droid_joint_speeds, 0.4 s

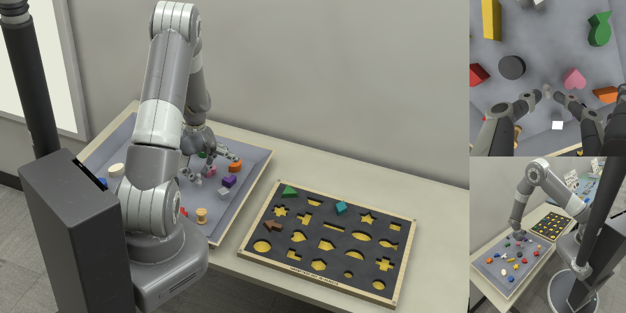R joints -40 44 2 109 -14 30 43, 454 339 866, 3 0 -100, 100 -8 3, 21, tips 0 -23 176, 30 124 157, 0 21 178, -30 125 157. Torso joints 840. Base. Camera -369 -734 2042, 52 57 -64, 75 -66 2

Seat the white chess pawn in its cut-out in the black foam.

[0.00, 0.02, 0.00, -0.01, 0.00, -0.01, 0.00, 1.00, 0.000, 0.014, 0.000, 0.000, 0.000, 0.000, 0.000, -0.015, 0.000, 0.000, 0.000, 0.000, 0.000, 0.000, 0.000, 0.000]
